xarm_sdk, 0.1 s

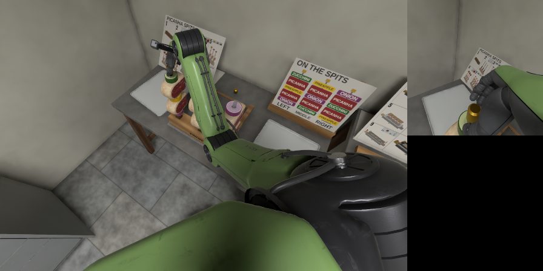R 663 -128 387, 22 33 -92, 91 -41 7, 40, tips 15 19 124, 24 74 125, 7 74 125, -10 40 64. Base. Camera 111 -27 834, 46 -20 -87, -40 -92 0
arm.set_servo_cartesian([662.5, -127.7, 386.5, 175.6, -23.2, 67.6])
arm.set_gripper_position(351)
arm.move_thumb(15.0, 19.2, 124.5)
arm.move_index(24.0, 73.8, 124.9)
arm.move_middle(6.5, 73.9, 125.0)
arm.move_ring(-10.0, 40.2, 64.4)
base.move(0.0, 0.0, 0.0)

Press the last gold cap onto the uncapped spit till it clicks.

arm.set_servo_cartesian([662.2, -128.8, 388.4, 175.6, -23.2, 67.6])
arm.set_gripper_position(353)
arm.move_thumb(15.1, 18.9, 124.4)
arm.move_index(24.0, 73.9, 124.8)
arm.move_middle(6.5, 74.7, 124.9)
arm.move_ring(-10.0, 40.4, 65.7)
base.move(-0.1, 0.0, 0.0)
